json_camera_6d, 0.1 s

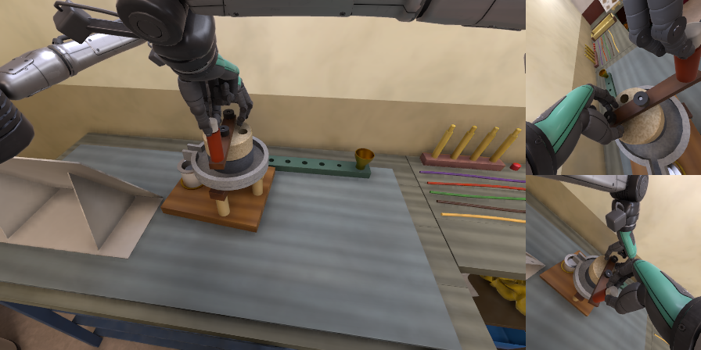R -92 -88 406, 2 71 71, 4 -71 71, 13, tips 15 33 124, 24 60 125, 6 62 126, -10 43 56, -22 42 51. L -81 -135 566, 1 72 69, -100 0 2, 36, tips 15 -22 124, 23 -73 126, 6 -73 125, -10 -40 66, -22 -39 60. Base. Head 8 38. Camera 537, -1 -73 -68
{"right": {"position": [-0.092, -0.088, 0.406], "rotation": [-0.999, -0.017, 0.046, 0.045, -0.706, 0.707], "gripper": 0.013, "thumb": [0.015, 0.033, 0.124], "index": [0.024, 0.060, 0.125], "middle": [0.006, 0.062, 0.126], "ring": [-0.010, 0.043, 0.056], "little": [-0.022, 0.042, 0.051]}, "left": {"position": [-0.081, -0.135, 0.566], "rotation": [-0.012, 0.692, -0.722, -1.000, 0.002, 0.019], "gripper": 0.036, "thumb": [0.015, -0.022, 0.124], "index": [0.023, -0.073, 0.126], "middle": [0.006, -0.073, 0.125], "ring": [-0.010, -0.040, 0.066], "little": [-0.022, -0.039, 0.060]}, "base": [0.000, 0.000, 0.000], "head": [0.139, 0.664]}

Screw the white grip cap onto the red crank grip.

{"right": {"position": [-0.092, -0.088, 0.406], "rotation": [-0.999, -0.017, 0.045, 0.044, -0.706, 0.707], "gripper": 0.000, "thumb": [0.015, 0.043, 0.121], "index": [0.023, 0.055, 0.123], "middle": [0.006, 0.056, 0.123], "ring": [-0.010, 0.043, 0.056], "little": [-0.022, 0.042, 0.052]}, "left": {"position": [-0.081, -0.134, 0.568], "rotation": [-0.013, 0.692, -0.722, -1.000, 0.002, 0.019], "gripper": 0.038, "thumb": [0.015, -0.020, 0.124], "index": [0.023, -0.073, 0.126], "middle": [0.006, -0.073, 0.125], "ring": [-0.010, -0.040, 0.066], "little": [-0.022, -0.040, 0.060]}, "base": [0.000, 0.000, 0.000], "head": [0.136, 0.662]}
